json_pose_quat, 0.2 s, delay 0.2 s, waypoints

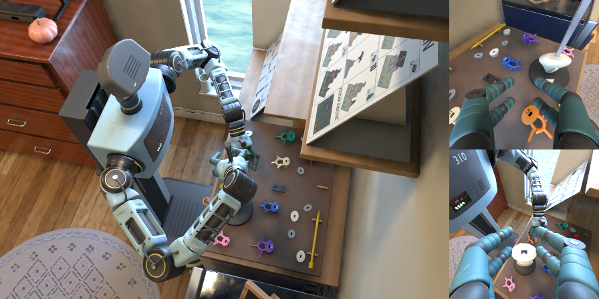R 371 -76 1172, -36 67 -66, 88 47 0, 34, tips 19 -25 131, 19 25 131, -19 27 131, -19 -27 131. L 395 47 878, 38 -67 -64, -87 -50 0, 30, tips 19 23 131, 19 -23 131, -19 -23 131, -19 23 131. Base. Camera 589 -631 2257, -19 47 -87, 97 24 -8
{"right": {"position": [0.371, -0.076, 1.172], "rotation": [0.357, -0.469, -0.779, -0.212], "gripper": 0.034, "thumb": [0.019, -0.025, 0.131], "index": [0.019, 0.025, 0.131], "middle": [-0.019, 0.027, 0.131], "ring": [-0.019, -0.027, 0.131]}, "left": {"position": [0.395, 0.047, 0.878], "rotation": [0.212, 0.783, -0.455, 0.368], "gripper": 0.030, "thumb": [0.019, 0.023, 0.131], "index": [0.019, -0.023, 0.131], "middle": [-0.019, -0.023, 0.131], "ring": [-0.019, 0.023, 0.131]}, "base": [0.000, 0.000, 0.000]}

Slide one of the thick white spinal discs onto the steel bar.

{"right": {"position": [0.371, -0.076, 1.170], "rotation": [0.357, -0.470, -0.779, -0.212], "middle": [-0.019, 0.003, 0.123], "ring": [-0.019, -0.002, 0.123]}, "left": {"position": [0.396, 0.047, 0.878], "middle": [-0.019, -0.024, 0.131]}}
